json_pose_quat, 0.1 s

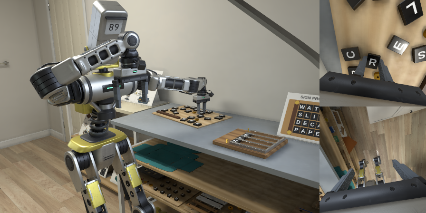R 386 -120 307, 0 0 -100, 0 -100 0, 110. L 46 752 21, 0 0 -100, -30 -95 0, 33. Base. Camera 1125 -717 519, -69 68 -24, 71 70 -4
{"right": {"position": [0.386, -0.120, 0.307], "rotation": [0.000, -1.000, 0.001, 0.000], "gripper": 0.110}, "left": {"position": [0.046, 0.752, 0.021], "rotation": [0.000, -0.989, 0.151, 0.000], "gripper": 0.033}, "base": [0.000, 0.000, 0.000]}

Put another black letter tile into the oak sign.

{"left": {"position": [0.046, 0.752, 0.028], "gripper": 0.023}}
